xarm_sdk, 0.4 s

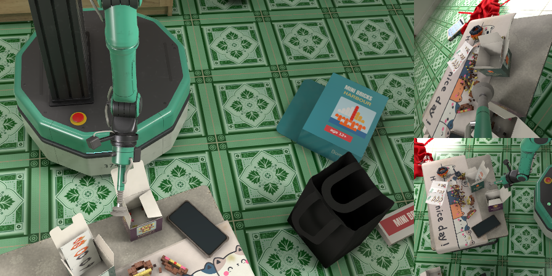R 12 -560 138, -14 -73 -67, -64 59 -50, 40. Camera 20 -1147 1372, 17 53 -83, 98 -16 9
arm.set_servo_cartesian([12.0, -560.4, 138.3, -143.6, -33.4, -154.5])
arm.set_gripper_position(850)

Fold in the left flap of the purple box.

arm.set_servo_cartesian([17.9, -559.8, 134.5, -144.5, -32.9, -150.9])
